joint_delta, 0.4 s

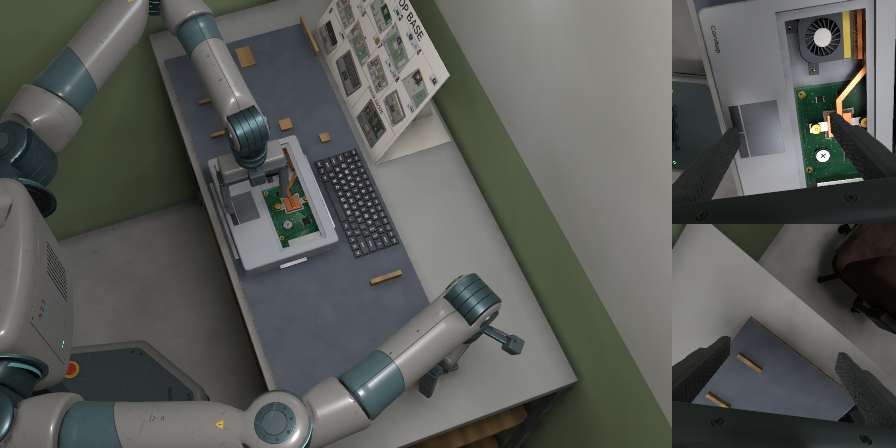R joints 97 13 -90 45 -86 96 -102, 796 -153 1069, 0 0 -100, -71 -70 0, 128. L joints 104 58 -120 126 86 -71 -9, 477 305 912, 0 0 -100, 97 24 0, 110. Torso joints 721. Base. Camera 525 -632 2510, 6 47 -88, 99 -11 1

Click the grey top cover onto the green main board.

R500501500502500500501500 L490470506393532507418499 B500500500
